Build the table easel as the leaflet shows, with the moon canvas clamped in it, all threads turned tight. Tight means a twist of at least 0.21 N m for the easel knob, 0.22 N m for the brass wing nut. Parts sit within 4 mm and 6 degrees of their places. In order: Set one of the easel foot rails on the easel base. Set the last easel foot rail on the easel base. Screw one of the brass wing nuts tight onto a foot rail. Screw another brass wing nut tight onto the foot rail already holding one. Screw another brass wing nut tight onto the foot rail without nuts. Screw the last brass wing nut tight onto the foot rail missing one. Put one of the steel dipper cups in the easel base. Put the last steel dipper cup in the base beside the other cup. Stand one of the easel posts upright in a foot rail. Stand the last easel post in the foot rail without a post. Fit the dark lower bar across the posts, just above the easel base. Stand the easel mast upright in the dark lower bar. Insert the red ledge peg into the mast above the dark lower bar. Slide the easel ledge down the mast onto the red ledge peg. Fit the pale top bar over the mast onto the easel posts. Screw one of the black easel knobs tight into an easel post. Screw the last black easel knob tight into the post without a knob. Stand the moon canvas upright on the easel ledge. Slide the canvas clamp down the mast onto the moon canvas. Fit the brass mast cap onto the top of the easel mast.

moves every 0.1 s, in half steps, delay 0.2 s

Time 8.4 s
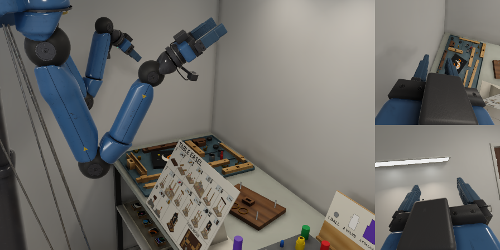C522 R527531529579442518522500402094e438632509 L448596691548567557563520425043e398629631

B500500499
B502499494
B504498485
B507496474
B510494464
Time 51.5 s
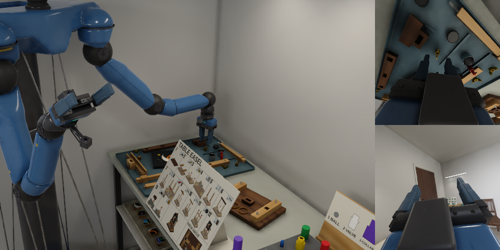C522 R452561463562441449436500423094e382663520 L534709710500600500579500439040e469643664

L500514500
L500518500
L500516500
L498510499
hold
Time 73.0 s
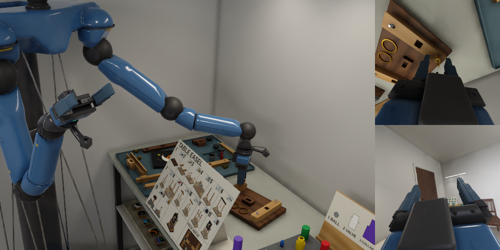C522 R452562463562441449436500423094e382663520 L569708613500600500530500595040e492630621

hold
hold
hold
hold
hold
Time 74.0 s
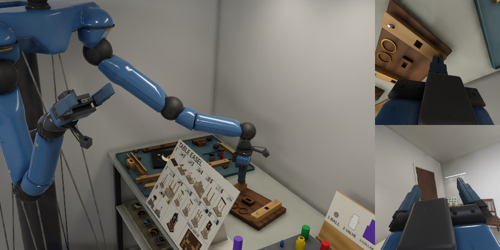C522 R452562463562441449436500423094e382663520 L569708613500600500531500595003e492630621

L500498500500606500500
L500498500500610500500
L500498500500610500500
L500498500500610500500
L500498500500610500500
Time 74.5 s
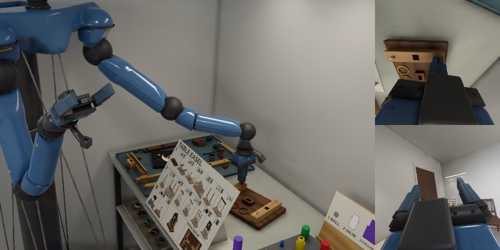C522 R452562463562441449436500423094e382663520 L569708613500600500583500556003e491630620

L500498500500610500500
L500498500499610502500
L500498500499610502500
L500498500498610499500
L500498500498610499500
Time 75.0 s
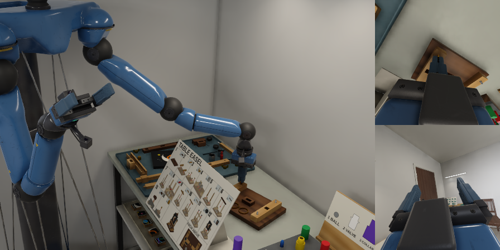C522 R452562463562441449436500423094e382663520 L569708613500600501585500447003e491630620

L498498499499610502500
L498498499499610502500
L498498499500610500500
L500498500500608500500
L500498500500608500500
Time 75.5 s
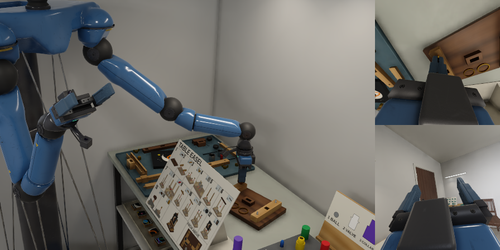C522 R452562463562441449436500423094e382663520 L569708613500600500507500400003e491631621

L500498500500610500500
L500498500500610500500
L498498499500610500500
L498498499500610500500
L498498499500610500500
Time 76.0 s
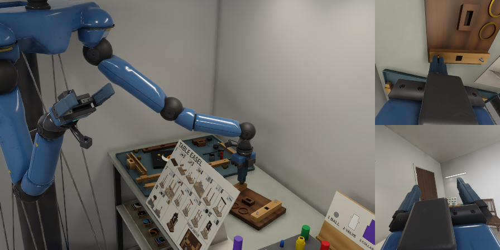C522 R452562463562441449436500423094e382663520 L569708613500600500417500444003e491631621

L498498499500610500500
L498498499500610500500
L498498499500610500500
L498498499500610500500
L498498499500610500500
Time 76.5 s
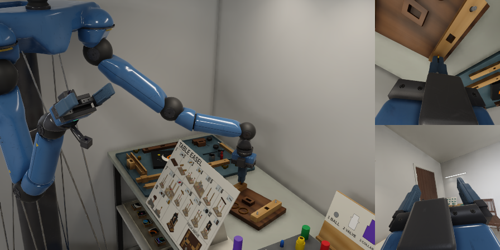C522 R452562463562441449436500423094e382663520 L569708613500600500415500553003e491631621

L498498499500602500500
L498498499500564500500
hold
hold
L498498499500500500500
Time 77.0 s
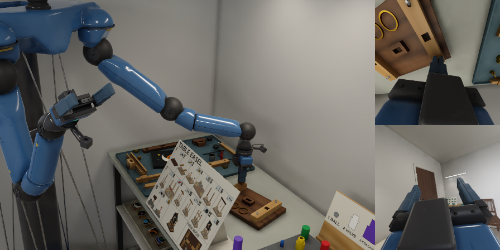C522 R452562463562441449436500423094e382663520 L569708613500600500488500599003e491631621

hold
L498498499500500500537
hold
hold
hold
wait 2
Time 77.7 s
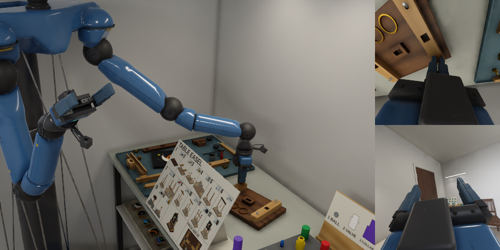C522 R452562463562441449436500423094e382663520 L569708613500600500490500600015e491631620

hold
hold
L502500501500492500500
L500500500500452500500
L500498500500412500500
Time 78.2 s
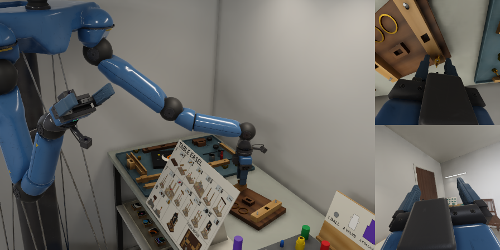C522 R452562463562441449436500423094e382663520 L569708613500600500490500599040e491631620

L500498500500394500500
L500500500500390500500
L499500502500390500500
L500498500500392500500
L500498500500390500500
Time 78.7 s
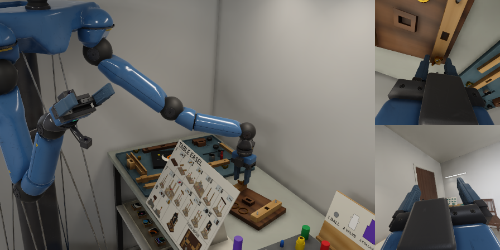C522 R452562463562441449436500423094e382663520 L569708613500600500417500556040e492630621

L500500500500390500500
L500500500500390500500
L498500499500390500500
L498500499500392500500
L500500500500392500500
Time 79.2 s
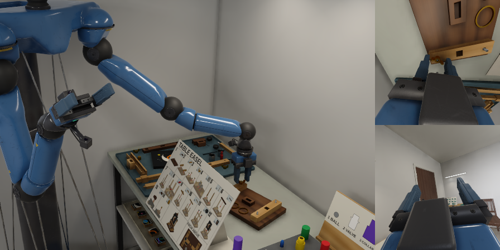C522 R452562463562441449436500423094e382663520 L569708613500600499410500456040e491630621

L500498500500390500500
L499498502500390500500
L499500502500390500500
L500500500500390500500
L500498500500390500500
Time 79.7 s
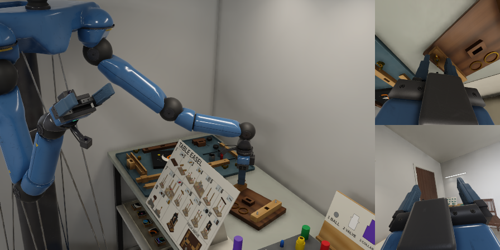C522 R452562463562441449436500423094e382663520 L569708613501600500493500400040e491631621

L500498500500390500500
L500500500500390500500
L500500500500392500500
L498500499500392500500
L498498499500390500500
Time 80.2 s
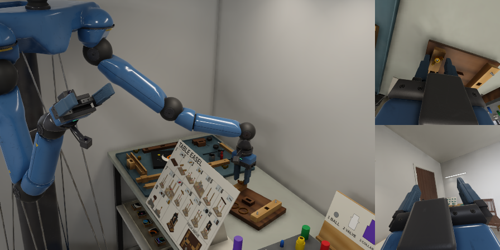C522 R452562463562441449436500423094e382663520 L569708613500600500583500444040e491631621

L500498500500390500500
L500500500500390500500
L499500502500390500500
L500500500500390500500
L500500500500390500500
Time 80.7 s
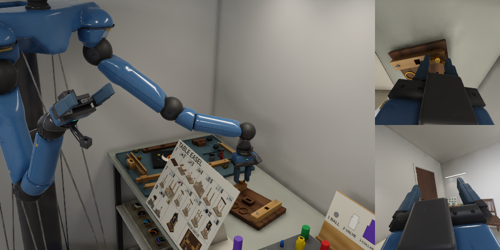C522 R452562463562441449436500423094e382663520 L569708613500600500590500544040e491630621

L500498500500398500500
L500498500500438500500
L500500500500478500500
hold
L500498500
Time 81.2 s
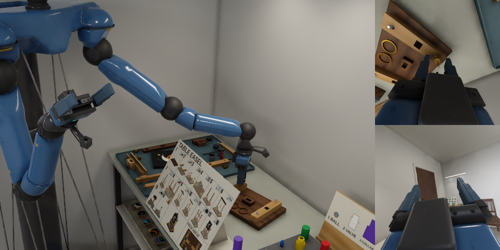C522 R452562463562441449436500423094e382663520 L569708613500600500531500595040e492630621

hold
L500500500500502500460
hold
L500498500
hold
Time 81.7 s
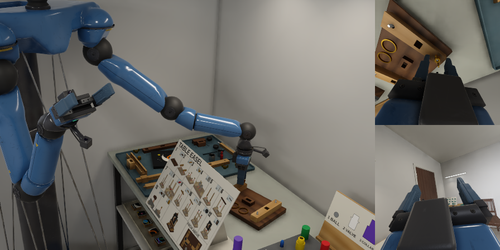C522 R452562463562441449436500423094e382663520 L569708613500600500531500595040e492630621

hold
hold
L500500500500508500500
L500500500500546500500
L500500500500586500500
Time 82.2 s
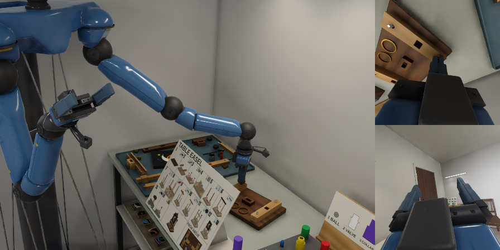C522 R452562463562441449436500423094e382663520 L569708613500600500532500595003e492630621

L500500500500606500500
L500500500500610500500
L500500500500610500500
L500500500500610500500
L500500500500610500500
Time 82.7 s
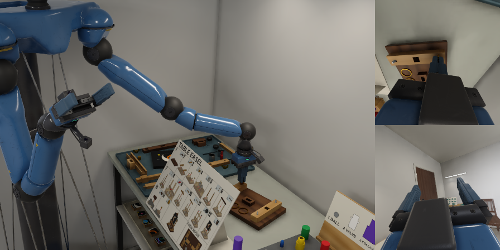C522 R452562463562441449436500423094e382663520 L569708613500600500593500538003e492630621

L500498500500610500500
L500498500500610500500
L498500499500610500500
L498500499499610502500
L500500500499610502500
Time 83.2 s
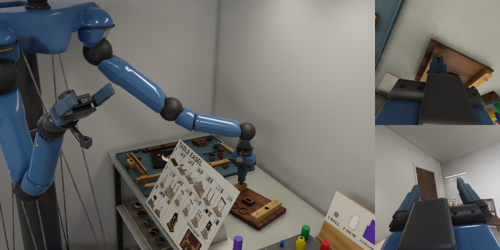C522 R452562463562441449436500423094e382663520 L569708613500600501585500447003e491631620

L500500500499610502500
L498498499499610502500
L498498499499608502500
L498500499499610502500
L500500500500610500500
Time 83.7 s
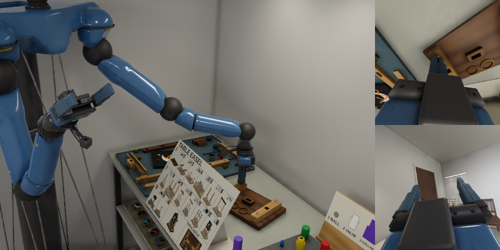C522 R452562463562441449436500423094e382663520 L569708613501600500497500400003e491631621

L500500500500610500500
L500500500500610500500
L500498500500610500500
L500498500500610500500
L500500500500610500500
